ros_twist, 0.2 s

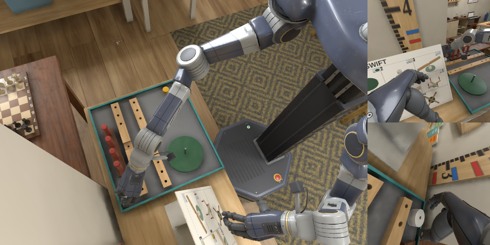R 731 4 68, 46 -19 -87, 39 92 0, 56, tips 15 11 124, 24 83 126, 6 83 125, -10 40 66, -22 39 60. L 419 222 209, 0 -47 -88, -100 0 0, 96, tips 15 12 123, 21 -106 124, 4 -106 125, -13 -107 122, -28 -104 102. Base. Camera 634 192 985, -19 -34 -92, -91 40 4

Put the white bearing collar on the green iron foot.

right_twist: {linear: {x: 0.010, y: -0.007, z: -0.075}, angular: {x: 0.00, y: 0.00, z: 0.00}}
right_gripper: {position: 0.056}
right_thumb: {thumb_x: 0.000, thumb_y: 0.010, thumb_z: 0.000}
right_index: {index_x: 0.000, index_y: -0.010, index_z: 0.000}
right_middle: {middle_x: 0.000, middle_y: -0.010, middle_z: 0.000}
right_ring: {ring_x: 0.000, ring_y: 0.000, ring_z: 0.000}
right_little: {little_x: 0.000, little_y: 0.000, little_z: 0.000}
left_twist: {linear: {x: 0.000, y: 0.000, z: 0.000}, angular: {x: 0.00, y: 0.00, z: 0.00}}
left_gripper: {position: 0.096}
left_thumb: {thumb_x: 0.000, thumb_y: 0.000, thumb_z: 0.000}
left_index: {index_x: 0.000, index_y: 0.000, index_z: 0.000}
left_middle: {middle_x: 0.000, middle_y: 0.000, middle_z: 0.000}
left_ring: {ring_x: 0.000, ring_y: 0.000, ring_z: 0.000}
left_little: {little_x: 0.000, little_y: 0.000, little_z: 0.000}
cmd_vel: {linear: {x: 0.000, y: 0.000}, angular: {z: 0.00}}
